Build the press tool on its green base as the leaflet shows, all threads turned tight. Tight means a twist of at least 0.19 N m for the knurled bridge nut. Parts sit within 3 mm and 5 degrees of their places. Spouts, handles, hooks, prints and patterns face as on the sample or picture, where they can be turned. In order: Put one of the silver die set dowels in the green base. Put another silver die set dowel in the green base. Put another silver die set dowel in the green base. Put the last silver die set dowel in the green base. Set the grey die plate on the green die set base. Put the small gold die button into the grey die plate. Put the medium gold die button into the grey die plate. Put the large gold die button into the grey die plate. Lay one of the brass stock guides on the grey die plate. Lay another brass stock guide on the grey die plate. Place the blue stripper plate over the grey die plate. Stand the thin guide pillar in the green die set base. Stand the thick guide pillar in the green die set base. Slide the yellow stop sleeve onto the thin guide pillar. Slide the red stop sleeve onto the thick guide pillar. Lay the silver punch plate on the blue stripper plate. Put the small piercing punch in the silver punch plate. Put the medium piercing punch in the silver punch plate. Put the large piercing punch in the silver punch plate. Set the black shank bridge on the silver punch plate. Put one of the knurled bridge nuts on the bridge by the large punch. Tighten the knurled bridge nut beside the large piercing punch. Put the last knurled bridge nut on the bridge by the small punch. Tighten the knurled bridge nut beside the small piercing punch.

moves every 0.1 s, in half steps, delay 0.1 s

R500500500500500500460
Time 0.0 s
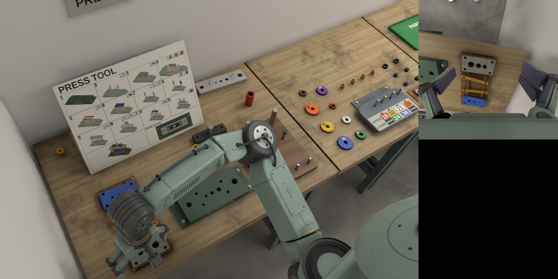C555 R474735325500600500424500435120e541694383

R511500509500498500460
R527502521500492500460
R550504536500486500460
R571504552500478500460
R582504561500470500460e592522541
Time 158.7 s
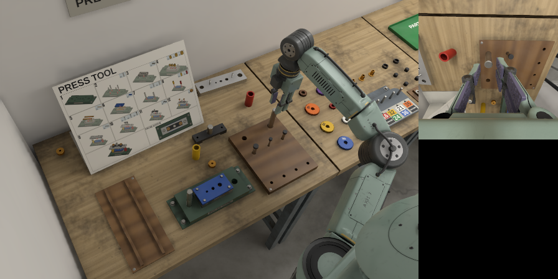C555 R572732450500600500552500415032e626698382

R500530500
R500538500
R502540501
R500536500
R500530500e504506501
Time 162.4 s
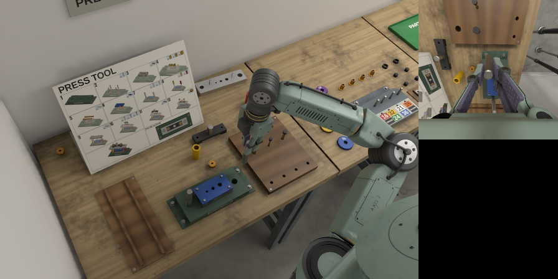C555 R543727402500600501552501415017e627688376

R478546463e495510509
R491534485e501512506
R498520496
hold
hold
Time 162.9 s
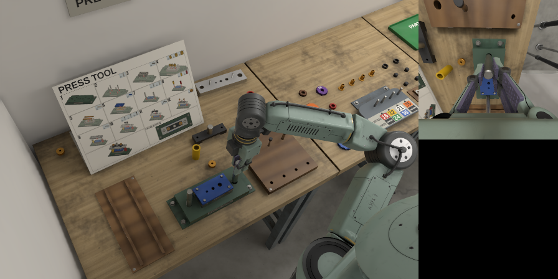C555 R538737393500600500552500415017e626690378

hold
hold
R502502501
R502504501
R502508501
R501510498
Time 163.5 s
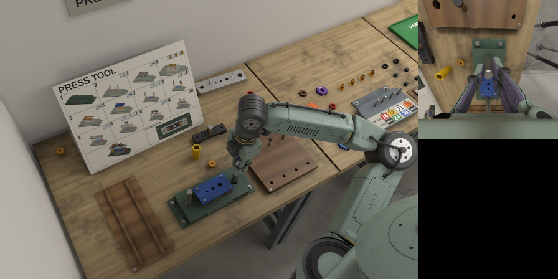C555 R538738393500600500552500415017e626690378

R501510498
R500512500
R500516500
R500522500
R500526503
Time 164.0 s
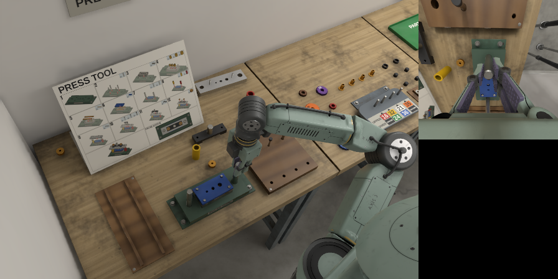C555 R538739393500600500552501415017e627691378

R499500502
R500494503
hold
hold
hold
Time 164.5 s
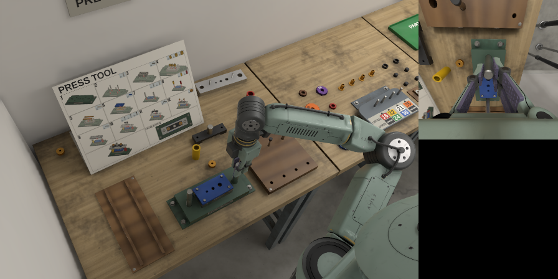C555 R538740393500600500552500415017e627692379

hold
R500498500500500500500
hold
hold
hold
R500498500500500500510
R500500500500500500507
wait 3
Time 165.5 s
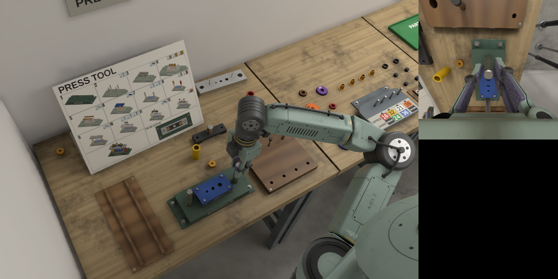C555 R538740393500600500552500415025e627692379

hold
R500482500
R502464501
R501458498
R500464497e496482492
R498480499
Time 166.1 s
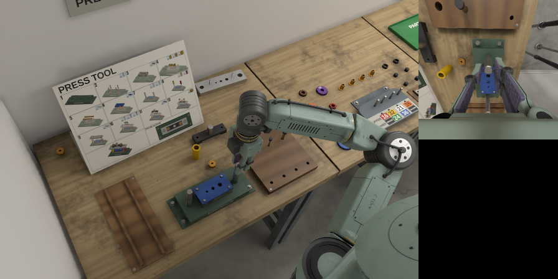C555 R538734393500600500552500415025e626690378

hold
R500500500
hold
R500500500500500500475
hold
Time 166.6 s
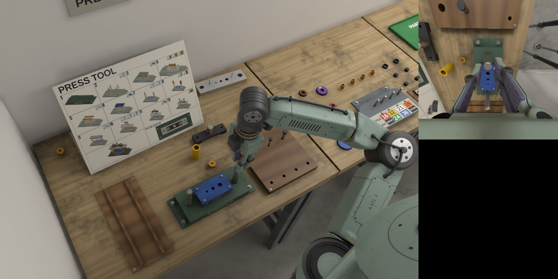C555 R538731393500600500552500415025e625689378

hold
hold
hold
hold
hold
